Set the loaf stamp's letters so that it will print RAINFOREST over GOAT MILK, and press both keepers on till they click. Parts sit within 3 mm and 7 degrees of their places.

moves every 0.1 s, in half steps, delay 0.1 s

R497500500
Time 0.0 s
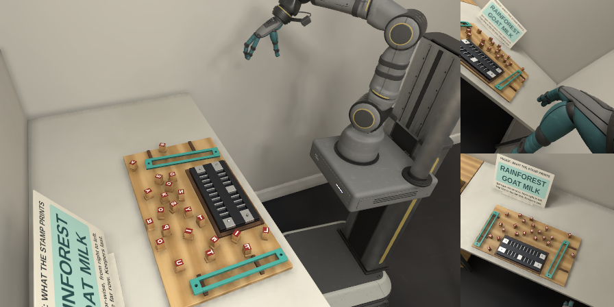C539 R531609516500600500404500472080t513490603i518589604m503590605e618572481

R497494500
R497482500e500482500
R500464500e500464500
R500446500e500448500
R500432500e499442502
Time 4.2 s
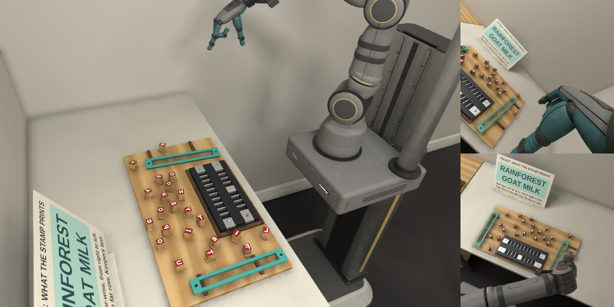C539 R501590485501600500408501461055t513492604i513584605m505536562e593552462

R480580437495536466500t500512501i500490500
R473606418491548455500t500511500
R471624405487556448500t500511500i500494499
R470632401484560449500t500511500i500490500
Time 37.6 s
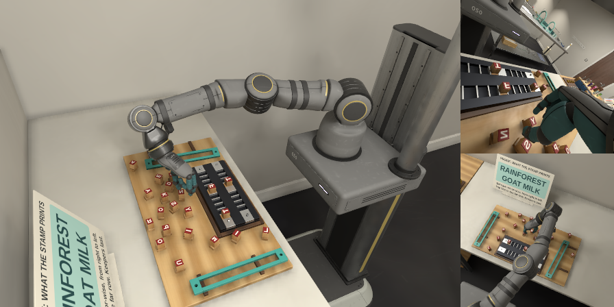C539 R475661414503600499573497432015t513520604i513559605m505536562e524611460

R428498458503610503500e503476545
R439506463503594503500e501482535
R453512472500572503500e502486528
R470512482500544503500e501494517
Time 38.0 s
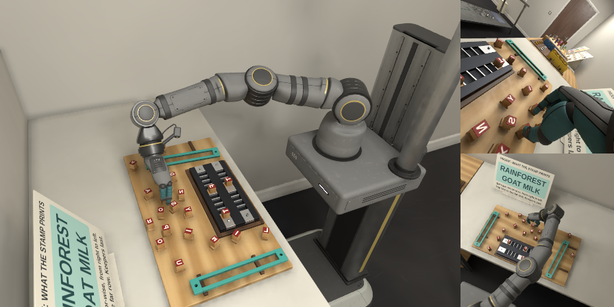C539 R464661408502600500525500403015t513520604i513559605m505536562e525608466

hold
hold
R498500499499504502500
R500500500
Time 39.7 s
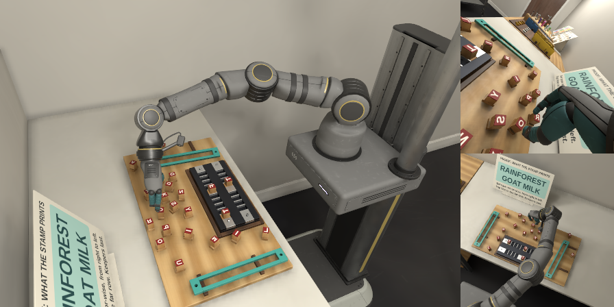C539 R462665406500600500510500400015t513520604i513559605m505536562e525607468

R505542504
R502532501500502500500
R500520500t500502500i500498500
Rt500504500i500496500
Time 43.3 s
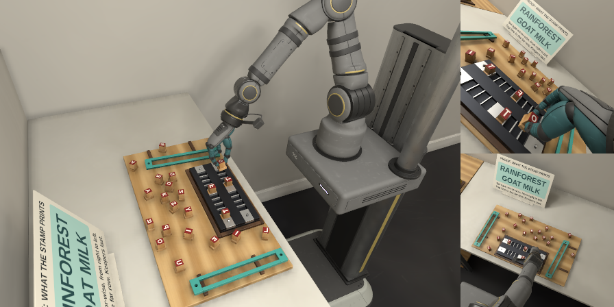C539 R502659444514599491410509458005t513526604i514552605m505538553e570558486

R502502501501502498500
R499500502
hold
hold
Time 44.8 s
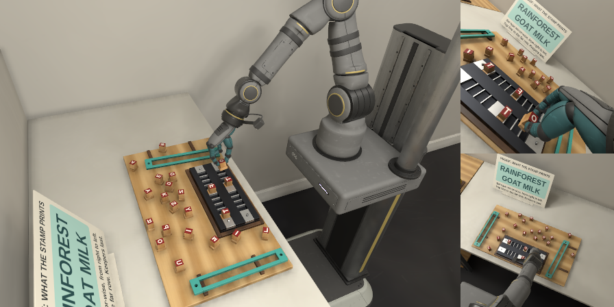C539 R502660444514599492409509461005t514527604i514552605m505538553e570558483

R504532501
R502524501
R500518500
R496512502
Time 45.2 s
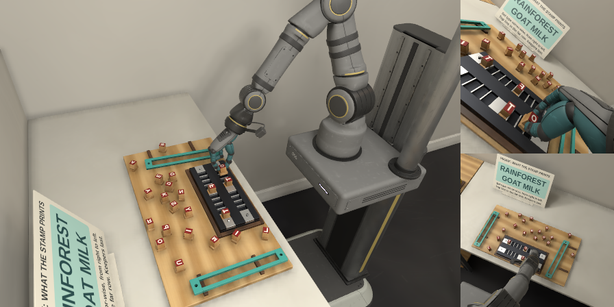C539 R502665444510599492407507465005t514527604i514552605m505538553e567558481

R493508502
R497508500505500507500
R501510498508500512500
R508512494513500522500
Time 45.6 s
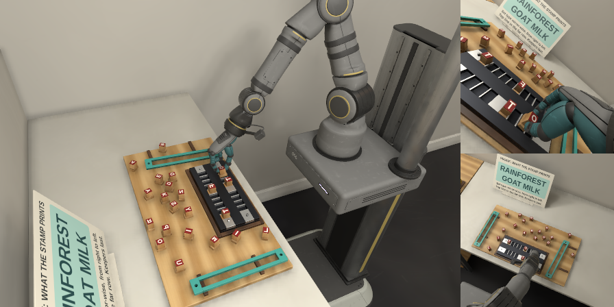C539 R502666444509599493407506465006t514526604i514552605m505538553e566558479

R508510494514500526500t501509497i500491497
R507506495511500521500t500503499i500497499
Rt500499500i500501500
Ri501502500
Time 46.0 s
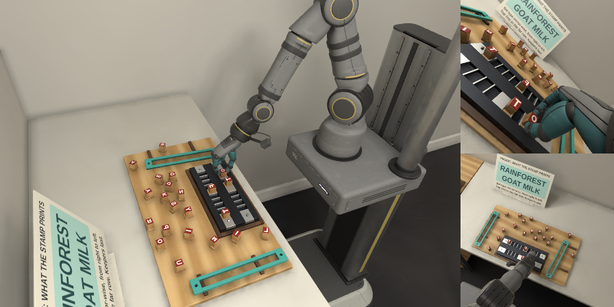C539 R503668444497600500406497465007t513525604i513552605m505538553e567556472

Rt501498500i501502500
R500500500502500501500t500498500i500502500
Rt500496500i500503500
Ri500503500m500500502
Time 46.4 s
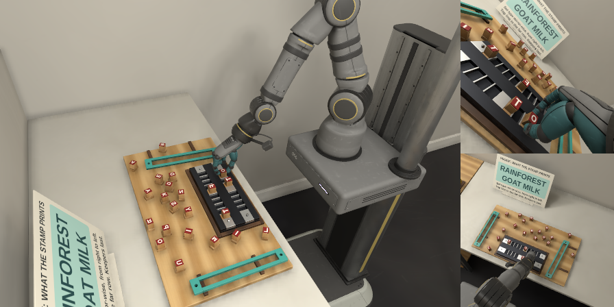C539 R503668444496600501407496465010t514523604i514555605m505538553e567556471

Ri500503500m500500505
Ri499502500m500499506
Rt499499500i499502500m500499506
R497498500m500500504
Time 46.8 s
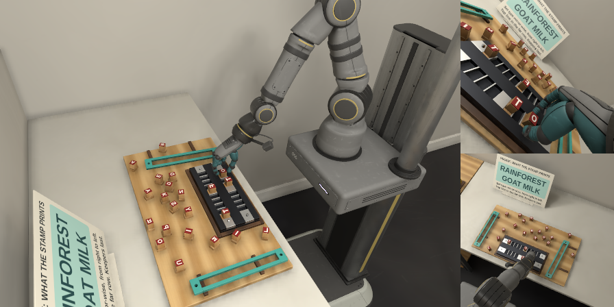C539 R503668444496600501407496465014t513521604i514558605m505537557e567556471

R497494500m500500503
R497478500
R496464499
R480458490m500500501
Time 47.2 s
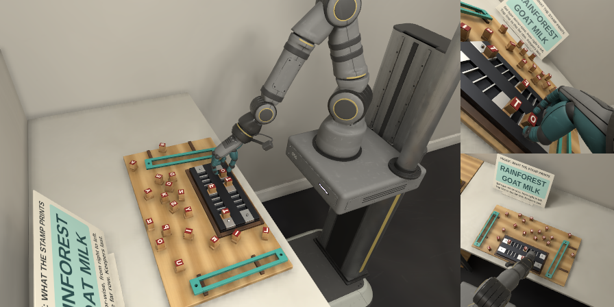C539 R503667444495600501407496465015t513520604i513559605m505537561e568556471

R456462477500496497500
R424474460500492497500
R397486444498490496500
R381496433500488497500
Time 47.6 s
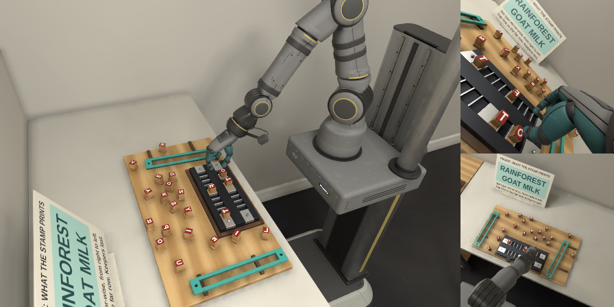C539 R495661440497600500407497463015t513520604i513559605m505536562e566556469

R374500429500486497500
R369500428500486497500
R372502430500488497500
R391508442498490499500
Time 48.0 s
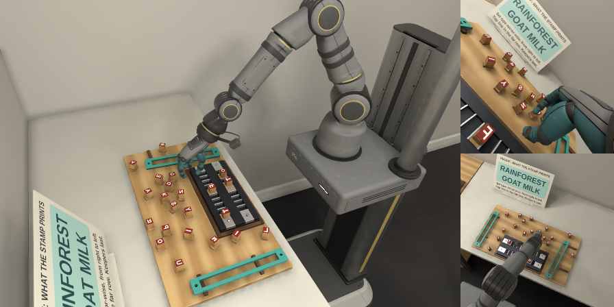C539 R478660430499600500410499457015t513520604i513559605m505536562e555561466

R418516454500492500500
R450514472
hold
hold
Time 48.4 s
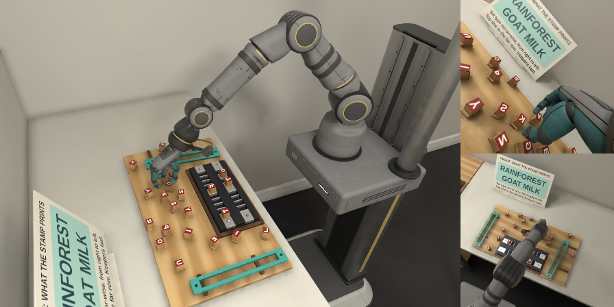C539 R463662421500600500412500452015t513520604i513559605m505536562e544571461

hold
hold
R501518496
R504534493
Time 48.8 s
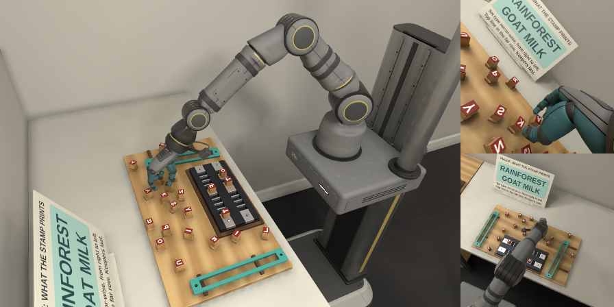C539 R462663421499600500412500452015t513520604i513559605m505536562e543571461

R504546493
R501544496
R500532500
R500520500t500502500i500498500
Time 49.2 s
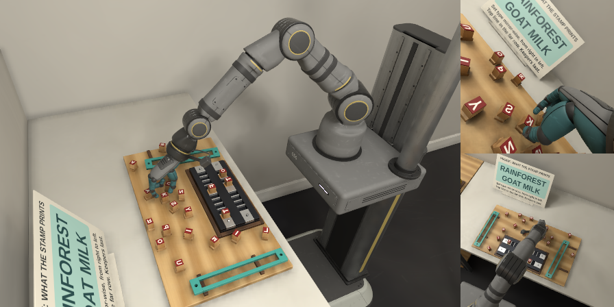C539 R463669420500600500412500452015t513520604i513559605m505536562e541573460

Rt500504500i500493500
R500504500i500491500
Rt500503500i500496500
Rt500503500i500496500
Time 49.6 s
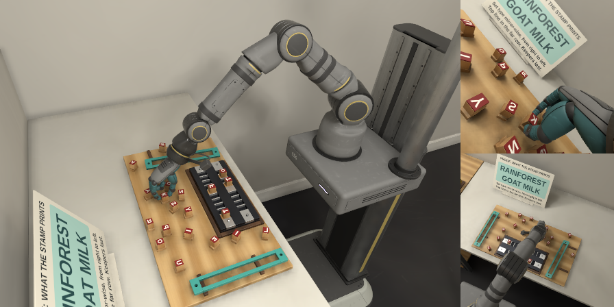C539 R463671420499600500412499452009t513523604i513552605m505536562e540575460

Rt500501500i500498500
Rt501505499i501493498m500500499
Rt501510497i502489496m500500497
Rt501512496i502488495
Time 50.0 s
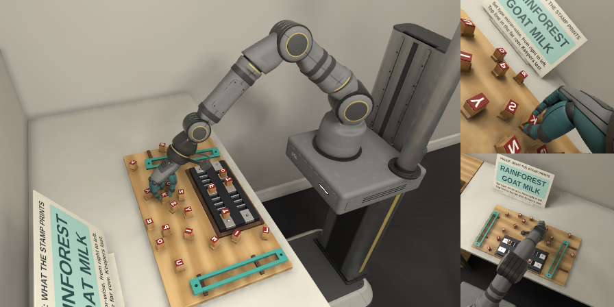C539 R463671420499600500412499452007t513524604i513550605m505537561e540575460

Rt501513496i502488496m500500497
Rm500500497
hold
R499496502m500500497
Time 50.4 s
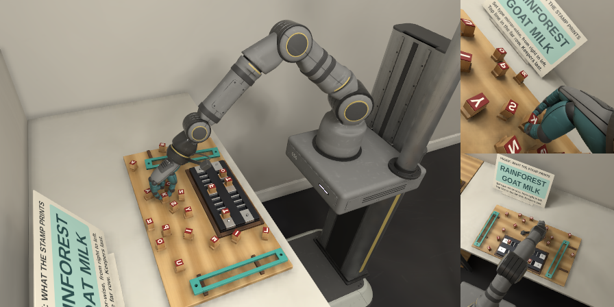C539 R463671420499600500412499452006t513525604i513550605m506537558e540575460

R499484502
R499470502
R500454500m500500498
R506444500
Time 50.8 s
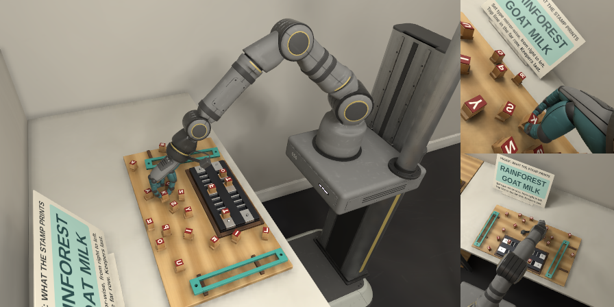C539 R463667420499600500412499452006t513525604i513550605m506537556e541573460

R527440497498500496500
R553444494497502495500m500501498
R596458488495504490500
R629478483494506489500
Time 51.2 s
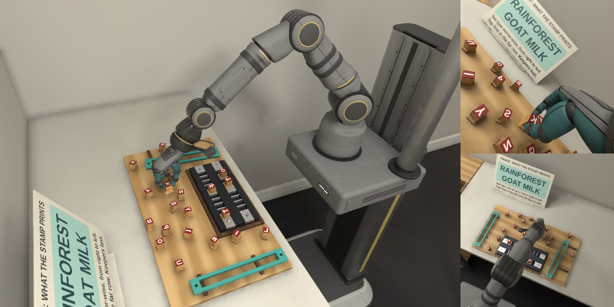C539 R470659419502600499412501453006t513525604i513550605m506538553e549566461

R653490480493508486500
R663498478493508486500
R667500479493508486500
R664502479493508486500
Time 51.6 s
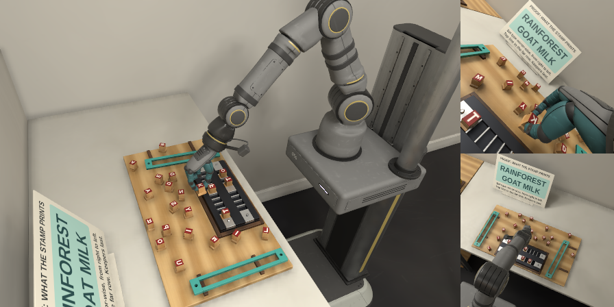C539 R491657416507600495410504456007t513525604i513550605m506538553e560559460

R639508484493506486500
R607512487496506489500
R565512493
hold
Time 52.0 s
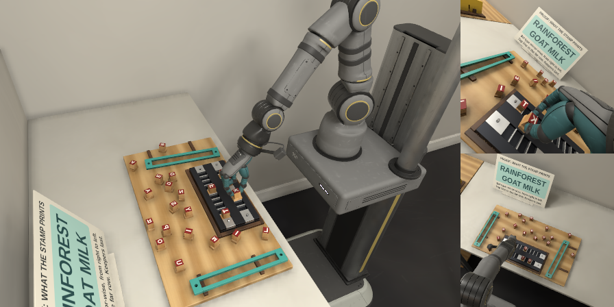C539 R514659413513599492409508459007t513525604i513550605m506538553e575553460

hold
R503500500498500499500
hold
R499500502
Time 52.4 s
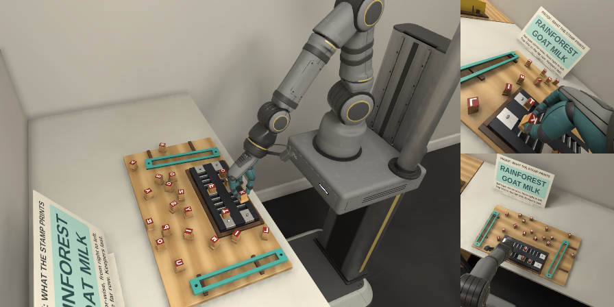C539 R516659413514599491409509460007t513525604i513550605m506538553e576553460

hold
hold
hold
hold
R500512500499500502500
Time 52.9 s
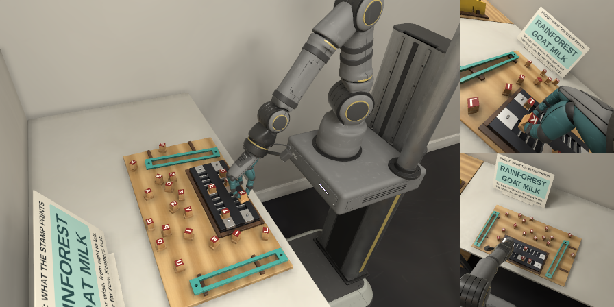C539 R516659413514599491409509460007t513525604i513550605m506538553e576553460

R501526498499500504500
R501534498
R500532500
R500524500
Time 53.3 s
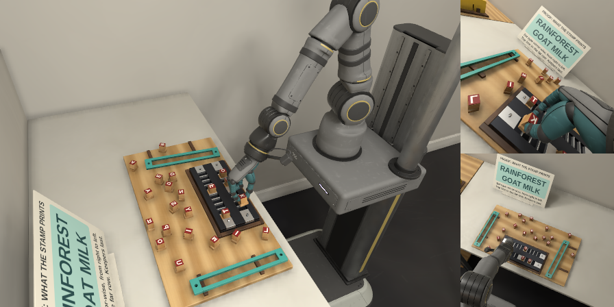C539 R516664413512599490409507460007t513525604i513550605m506538553e572554459

R497518500499502502500
R496512502
R493508502
R497508500503500505500
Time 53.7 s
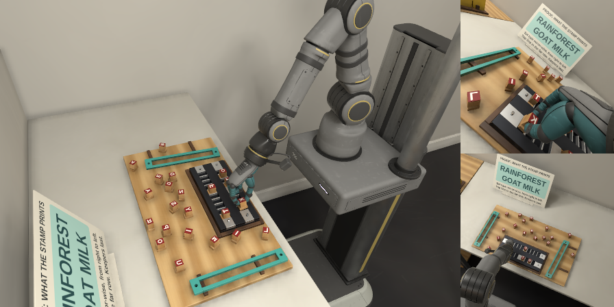C539 R515666413512599490408507460007t513525604i513550605m506538553e570555458

R501508498508500512500e516502464
R507510495513498522500
R508510494516500524500t501509498i501491497
R505506497514500520500t500503499i500497499
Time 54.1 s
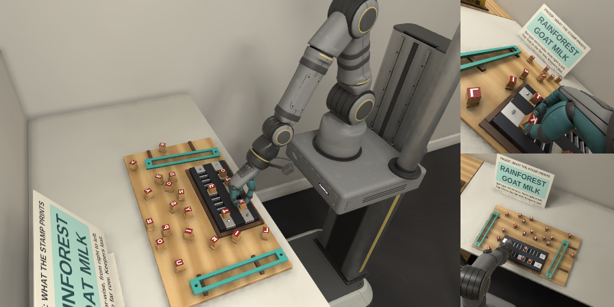C539 R516668412503600495408501460007t513525604i513550605m506538553e573555452

Rt500499500i500501500
Rt500499500
Rt500499500i500502500
Rt500498500i500502500
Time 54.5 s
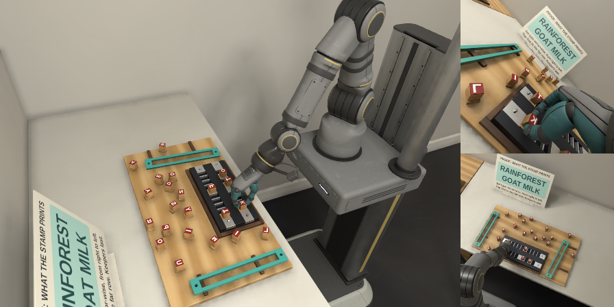C539 R516668412498600499408498460009t513523604i513552605m506538553e574555449

R500500500t500496500i500504500
hold
Rt500498500i500505500m500499503
Rt500500501m500500505
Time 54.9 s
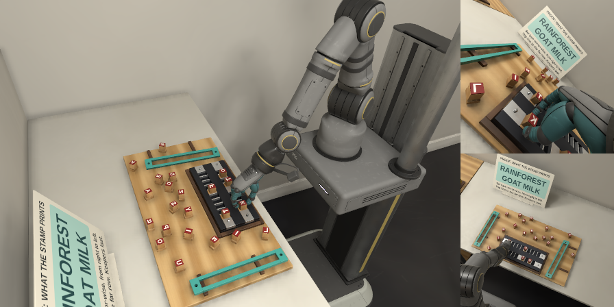C539 R516668412498600499408497460015t513519604i513556605m506538553e574555449

Rt500501500m500500506
R499498502m500500505
R499494502i500501500m500499504
R499480502m500499503
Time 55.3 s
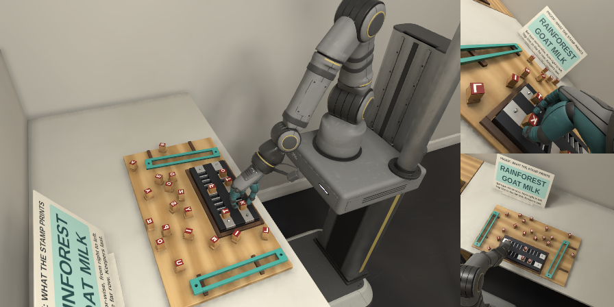C539 R516668412498600499408497460015t513520604i513559605m506537560e574555449

R496464499500502500500t500499500
R481460491500510500500
R465464480500518500500
R447472467500526500500m500500501
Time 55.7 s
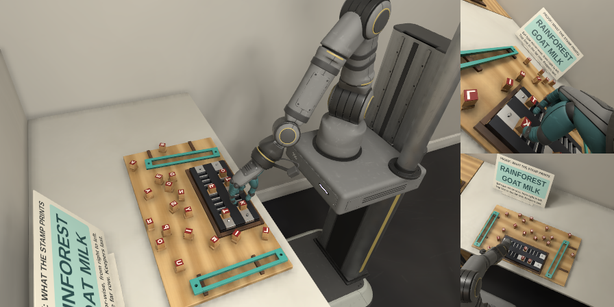C539 R514663411497600499407497464015t513520604i513559605m506536562e578554451

R431482458500534500500
R425490452501538498500
R419496450500542497500
R401498440500552497500
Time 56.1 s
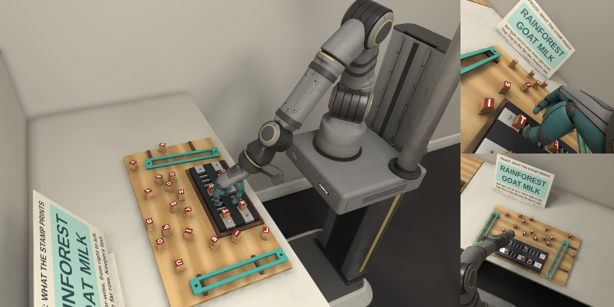C539 R503660404497600501402498483015t513519604i513559605m506536562e575558441

R386500429498560496500
R392510432498558496500
R411518443498548496500
R444516464497532497500
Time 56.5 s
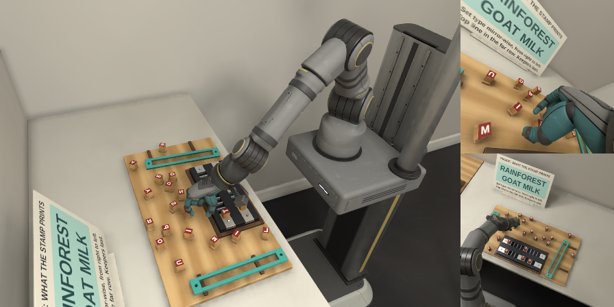C539 R486661393500600501401500513016t513519604i513559605m506536562e563568431

R470510482
hold
hold
hold
